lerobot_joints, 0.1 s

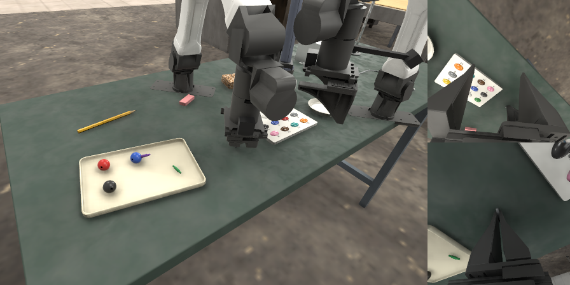R joints 34 22 103 55 91 25, 310 -111 13, 0 -2 -100, -16 99 -2, 4. L joints 51 13 93 76 92 -52, 279 99 111, 1 6 -100, 97 -22 -1, 75. Camera 790 -109 375, -78 -9 -61, -16 99 6
{"right_j1.pos": 34.2, "right_j2.pos": 22.2, "right_j3.pos": 103.0, "right_j4.pos": 55.2, "right_j5.pos": 91.0, "right_j6.pos": 25.1, "right_grip.pos": 6, "left_j1.pos": 50.6, "left_j2.pos": 13.0, "left_j3.pos": 93.0, "left_j4.pos": 76.4, "left_j5.pos": 92.4, "left_j6.pos": -52.3, "left_grip.pos": 100}

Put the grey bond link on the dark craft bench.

{"right_j1.pos": 34.2, "right_j2.pos": 22.4, "right_j3.pos": 103.0, "right_j4.pos": 55.1, "right_j5.pos": 91.0, "right_j6.pos": 25.1, "right_grip.pos": 0, "left_j1.pos": 50.8, "left_j2.pos": 13.0, "left_j3.pos": 93.1, "left_j4.pos": 76.4, "left_j5.pos": 92.3, "left_j6.pos": -53.9, "left_grip.pos": 100}
